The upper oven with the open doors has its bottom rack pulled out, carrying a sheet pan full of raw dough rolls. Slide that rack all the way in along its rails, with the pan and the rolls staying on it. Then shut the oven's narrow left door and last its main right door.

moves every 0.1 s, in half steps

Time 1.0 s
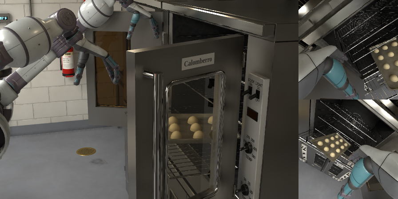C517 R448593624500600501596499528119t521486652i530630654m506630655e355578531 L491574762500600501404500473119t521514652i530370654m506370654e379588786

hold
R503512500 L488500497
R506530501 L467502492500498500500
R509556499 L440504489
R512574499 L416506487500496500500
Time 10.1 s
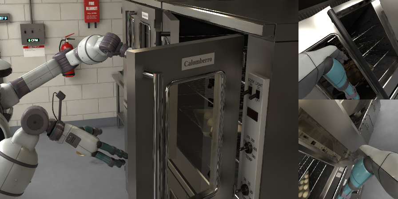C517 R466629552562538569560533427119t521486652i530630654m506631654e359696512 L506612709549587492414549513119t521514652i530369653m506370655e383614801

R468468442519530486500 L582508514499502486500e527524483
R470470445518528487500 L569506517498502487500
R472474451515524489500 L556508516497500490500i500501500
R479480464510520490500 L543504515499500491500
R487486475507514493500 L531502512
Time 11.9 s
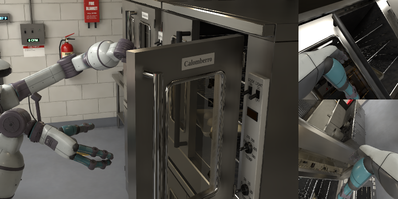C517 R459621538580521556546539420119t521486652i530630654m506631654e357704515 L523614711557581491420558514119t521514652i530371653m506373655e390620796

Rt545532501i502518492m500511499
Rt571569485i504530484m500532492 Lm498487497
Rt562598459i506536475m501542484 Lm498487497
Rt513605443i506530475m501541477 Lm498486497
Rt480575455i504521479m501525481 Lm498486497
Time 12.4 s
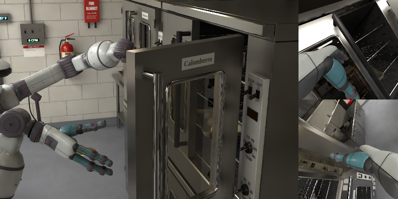C517 R459621538580521556546539420062t602589614i536667631m506676639e357704515 L522614711557581491420558514119t521514652i530371653m506372655e390620796

Rt471538478i502509490m500513487 Lm498485497
Rt484512494i500503496
Rt493504498i500501499 Lm498485496
R513502491500498500500i500501498m500501499 L496500505500498503500m498485496
R526502474500494500500t498501500i500501498 L478498506501498504500m498485496
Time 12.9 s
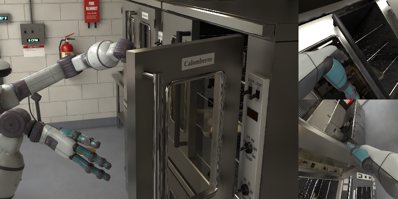C517 R460621537580521556546539420034t573628592i537675623m506689626e357704515 L522614712557582491420558514119t521514652i530371653m506368654e390620797

R542500452500490500500i500502496 L453496507500500507500e472486526
R553500434500488500500 L428494506500500510500m499495499e462480533
R560498419500486500500 L407490508501500512500m501509502e454480539
R564498411499486498500 L398488510501500512500m502512503e451478538
R574502411500484500500 L397492515502498513500
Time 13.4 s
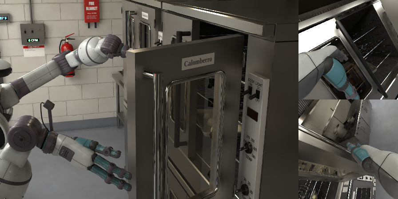C517 R474620520572521566556539426035t572628592i537677619m506689625e360698513 L503612714551585492416552514119t521514652i530370653m505365653e380616805

R584504419502482499500 L400496526503496515500m501505501
R595502443502478499500 L404490535502496516500
R602504478500474500500 L407492543502496516500e439482539
R589502510499476498500 L409490551502494516500e437482539
R563502536499480498500 L409488559502492516500e436484534
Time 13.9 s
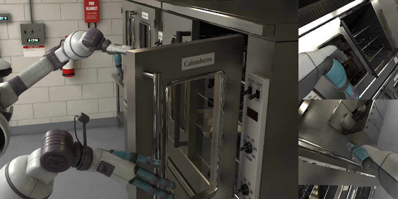C517 R497621510555521581571539442035t572628592i537677619m506689625e367678509 L478611723542591495410542511119t521514652i530370653m506370654e365613816

R522502551500488500500 L410490560500492517500e436490534
R481502556500494500500 L413490561500492517500
R449502559502498499500 L413492561502492516500
R433490571500496497500 L413480561502492516500
R427496583 L416490561502492516500e442496525
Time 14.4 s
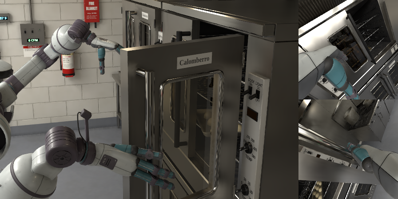C517 R493622522550520584575539446034t572628591i537677619m506689625e366685510 L457608737532595498405532505119t521514652i530370653m506370654e349612825

R428496592498494501500 L422490559501492514500e444494521
R432496597 L438492547501492512500e451496518
R440506598498494501500 L457502536501494512500e468504514
R447504598500494500500t501500500 L477498519
R452500601 L492496506
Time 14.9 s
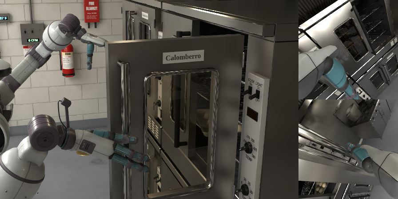C517 R476622546548521585576538448035t572628592i537677619m506689625e363696513 L441607750522598500402522499119t521514652i530370653m506370654e338613829

R456500606
R458498609
R465500612t501500500
R475500612
R482502612
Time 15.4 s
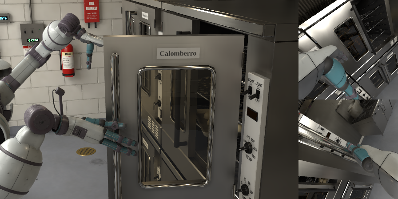C517 R465622576547521586576538448036t575627591i537677619m506689625e363697514 L440607750521598500402521499119t521514652i530370653m506370654e338612829

R487500611500500500500
R492500612500502500500t498501501
R498500613500502500500
R505500612500502500500 L500500503498500501500
R512500612500504500500t501500500
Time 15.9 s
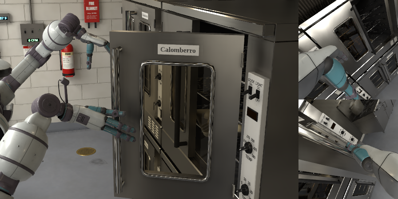C517 R464622603549521585576539447035t574628592i537677619m506689625e367680510 L440607750521598501402521499119t521514652i530370653m506370654e338612829

R519500607500504500500t499500500
R522502602500506500500t499500500 L500500500
R528500596500506500500t499500500
R533498592500506500500t498501500e525322521
R536498590500506500500t498501500e534328540
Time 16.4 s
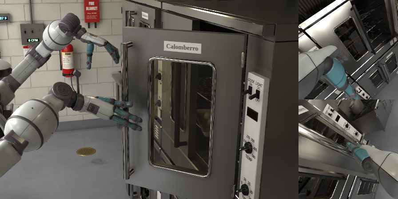C517 R471621632553521582573539443036t575627591i537677619m506689625e372638509 L440607750521598500402521499119t521514652i530370653m506370654e338612829

R541502591500508500500
R547498589502508499500t499500500
R554500592500510500500
R561500591500510500500
R565500593499510498500t498501501
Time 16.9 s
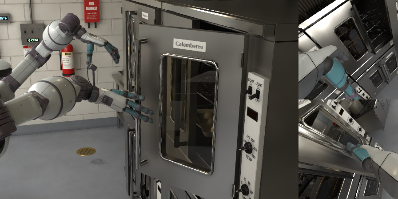C517 R483622654559521578568539438035t572628591i537677619m506689625e386599530 L440607750521598500402521499119t521514652i530370653m506370654e338612829

R570500590499510498500
R576498584500512500500t499500501
R579498578500512500500
R583498573499514498500t501500500e567466609
R585498569499514498500e579502596
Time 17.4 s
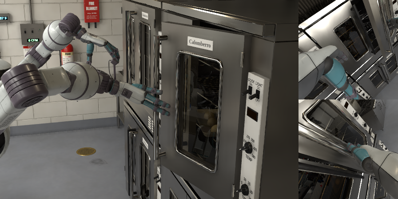C517 R502622676566521573563539432035t571628592i537677619m506689625e404582559 L440607750521598500402521499119t521514652i530370653m506370654e338612829

R585500562500514500500e585534576
R585500552502512499500t501499500e578544567
R577502541502512499500t501500500e566544561
R567498535500510497500t499500500e556542553
R556498529500510497500e547540545
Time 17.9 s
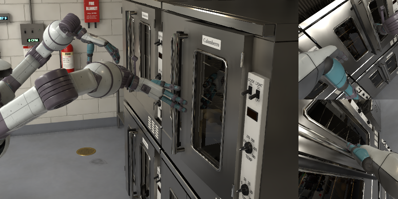C517 R526622691574521564554539425035t573628592i537677619m506689625e423591577 L440607750520598500402520499119t521514652i530370653m506370654e338613829

R546498523500508497500e535526541
R537500517502506499500e523514535
R531498512502506499500e520516528
R519502506e516518515
R507502503t499501500e507510503
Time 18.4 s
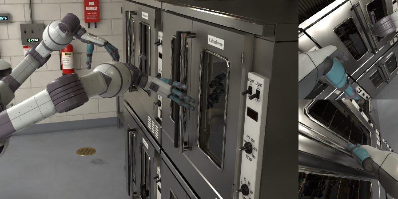C517 R535622695578521560549539422034t572628591i537677619m506689625e430597585 L440607750521598500402521499119t521514652i530370653m506370654e338612829

R495500489e501514482
R481502474t500500501e495516462
R466502450t501499501e481510440
R451496432t501499500e469506424
R438496419t501499500e461508412
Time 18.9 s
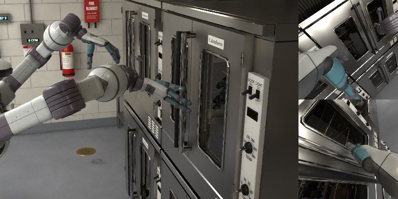C517 R530622688578521560550539422035t573628592i537677619m506689625e426599574 L441607750520598500402520499119t521514652i530370653m506370654e338613829

R436498415t499500500e457512410
R442500421e452508414
R448502429e450502425
R460504445e459504441
R471502460e471508457
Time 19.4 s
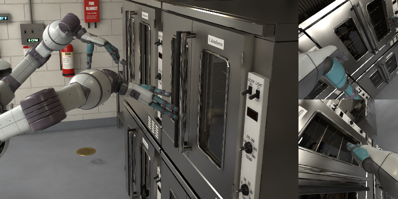C517 R514621667577520560550539423035t572628592i537677619m506689625e415601554 L440607750521598500402521499119t521514652i530370653m506370654e338612829

R484500477e485508476
hold
hold
hold
hold
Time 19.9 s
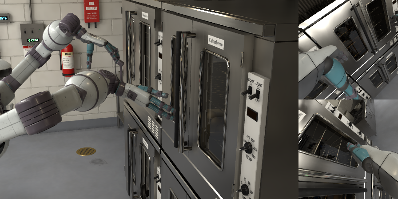C517 R512622663577520560550539422035t572628592i537677619m506689625e413602551 L440607750521598500402521499119t521514652i530370653m506370654e338612829

hold
R497500500
R498500501
hold
hold
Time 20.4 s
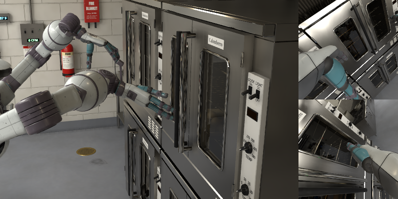C517 R512621664577520560550539423035t572628592i537677619m506689625e413602551 L440607750521598500402521499119t521514652i530370653m506370654e338612829

hold
hold
hold
hold
hold
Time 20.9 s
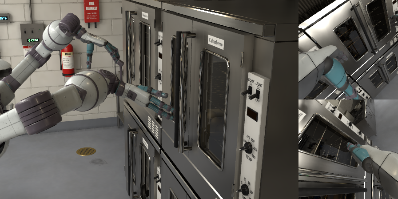C517 R512621664577520560550539423035t572628592i537677619m506689625e413602551 L440607750521598500402521499119t521514652i530370653m506370654e338612829

done
